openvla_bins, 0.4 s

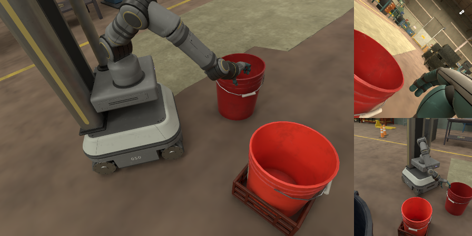R 276 -174 862, 41 44 80, 64 -76 9, 55, tips 12 6 105, 18 73 105, 4 73 105. Camera 886, -15 -69 -71

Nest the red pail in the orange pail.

132 106 156 123 112 111 172 128 128 128 128 128 128 128 128 128
